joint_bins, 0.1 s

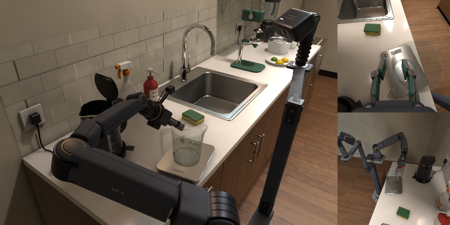R joints -32 71 -92 111 49 42 28, 442 -315 154, -12 -73 -68, -99 12 5, 40. Camera -22 355 684, 51 -69 -51, -80 -60 1

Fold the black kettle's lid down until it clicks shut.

122 128 122 128 124 134 131 106
